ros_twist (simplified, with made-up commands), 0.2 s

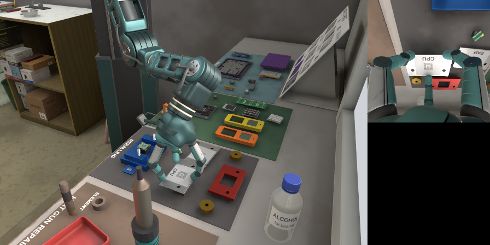R 457 223 54, 0 1 -100, -57 82 0, 70, tips 0 -42 152, 37 21 152, -40 23 153. Base. Camera 982 251 518, -85 -2 -53, -2 100 0

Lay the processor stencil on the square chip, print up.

twist: {linear: {x: -0.117, y: -0.112, z: 0.103}, angular: {x: 0.00, y: 0.00, z: 0.00}}
gripper: {position: 0.056}
thumb: {thumb_x: 0.000, thumb_y: 0.000, thumb_z: 0.000}
index: {index_x: 0.000, index_y: 0.000, index_z: 0.000}
middle: {middle_x: 0.000, middle_y: 0.000, middle_z: 0.000}
cmd_vel: {linear: {x: 0.000, y: 0.000}, angular: {z: 0.00}}
